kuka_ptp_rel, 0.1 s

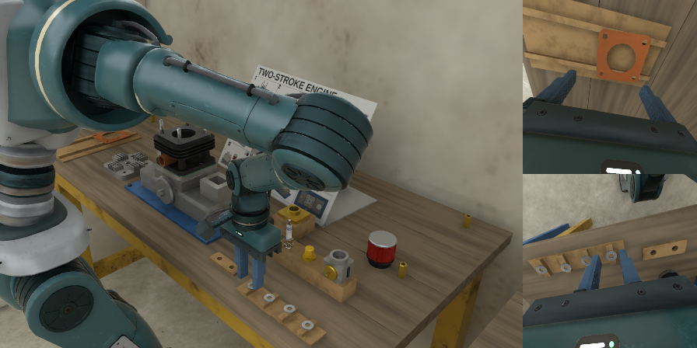R joints 72 78 -123 134 48 -59 -112, 225 -297 42, 0 1 -100, -2 100 1, 31. L joints 71 83 -99 89 -91 62 -85, 369 519 81, 0 -2 -100, 100 -2 0, 106. Torso joints 435. Base. Camera -236 -821 619, 61 65 -46, 73 -68 0

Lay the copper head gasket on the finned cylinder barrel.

R: PTP_REL {A1 -0.03, A2 -0.01, A3 -0.01, A4 -0.01, A5 -0.05, A6 0.02, A7 0.03}
L: PTP_REL {A1 -1.23, A2 -1.82, A3 -0.27, A4 -3.47, A5 1.23, A6 -1.29, A7 -0.47}
